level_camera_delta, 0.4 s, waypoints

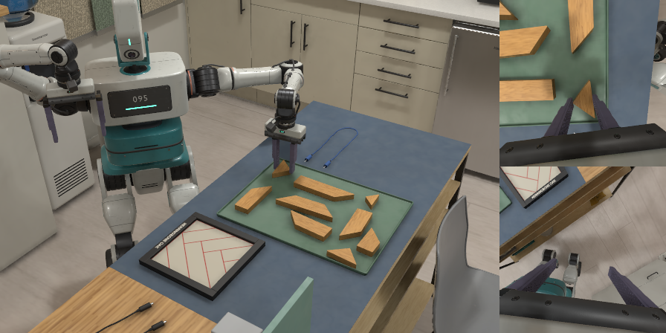R -517 867 1484, 0 100 0, -97 0 -25, 128. L 104 1090 1631, 0 100 0, -89 0 46, 47. Base. Camera 1120, -1 55 83, 100 1 0

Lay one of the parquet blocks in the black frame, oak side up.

L498472499500502500490
